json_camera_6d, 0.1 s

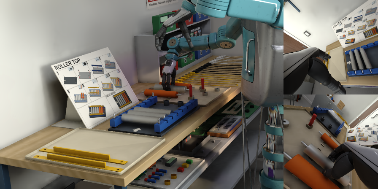R 144 -35 2380, 7 96 26, -51 26 -82, 31, tips 15 22 124, 21 68 126, 4 69 126. L 121 -178 1725, 8 96 26, 100 -7 -2, 96, tips 15 12 123, 21 -106 124, 4 -106 125. Base. Camera 623, -8 -96 -26
{"right": {"position": [0.144, -0.035, 2.380], "rotation": [0.859, 0.069, -0.507, -0.506, 0.259, -0.823], "gripper": 0.031, "thumb": [0.015, 0.022, 0.124], "index": [0.021, 0.068, 0.126], "middle": [0.004, 0.069, 0.126]}, "left": {"position": [0.121, -0.178, 1.725], "rotation": [-0.003, -0.260, 0.966, 0.997, -0.074, -0.017], "gripper": 0.096, "thumb": [0.015, 0.012, 0.123], "index": [0.021, -0.106, 0.124], "middle": [0.004, -0.106, 0.125]}, "base": [0.000, 0.000, 0.000]}

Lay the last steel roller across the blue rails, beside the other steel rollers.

{"right": {"position": [0.144, -0.035, 2.381], "rotation": [0.859, 0.069, -0.507, -0.506, 0.258, -0.823], "gripper": 0.014, "thumb": [0.017, 0.043, 0.119], "index": [0.020, 0.056, 0.122], "middle": [0.004, 0.065, 0.124]}, "left": {"position": [0.121, -0.178, 1.726], "rotation": [-0.003, -0.259, 0.966, 0.997, -0.074, -0.016], "gripper": 0.096, "thumb": [0.015, 0.012, 0.123], "index": [0.021, -0.106, 0.124], "middle": [0.004, -0.106, 0.125]}, "base": [0.000, 0.000, 0.000]}
